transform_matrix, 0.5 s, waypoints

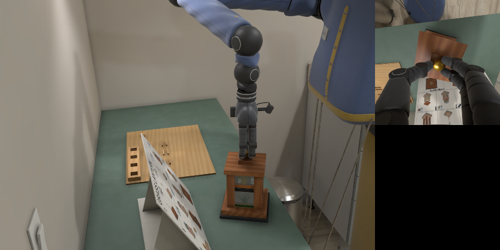R 475 153 224, 1 1 -100, 9 100 1, 17, tips 0 -21 176, 15 18 178, -15 19 178. Base. Camera 707 1293 850, -4 -91 -41, -100 7 -6
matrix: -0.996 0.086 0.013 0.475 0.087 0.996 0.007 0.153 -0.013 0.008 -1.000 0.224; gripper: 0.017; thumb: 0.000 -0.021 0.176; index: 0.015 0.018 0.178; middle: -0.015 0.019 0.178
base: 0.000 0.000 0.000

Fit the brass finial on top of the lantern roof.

matrix: -0.685 0.728 0.009 0.473 0.728 0.685 0.007 0.155 -0.001 0.012 -1.000 0.223; gripper: 0.002; thumb: 0.000 -0.012 0.173; index: 0.015 0.013 0.176; middle: -0.015 0.012 0.175
